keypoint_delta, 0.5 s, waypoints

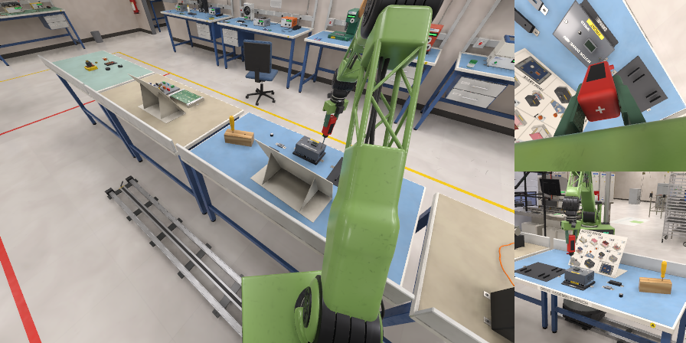R 389 599 891, 0 100 1, 92 0 39, 41. Base. Camera 852, 0 74 68, 100 0 0

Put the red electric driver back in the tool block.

R500489500509500503491500496 B500500500
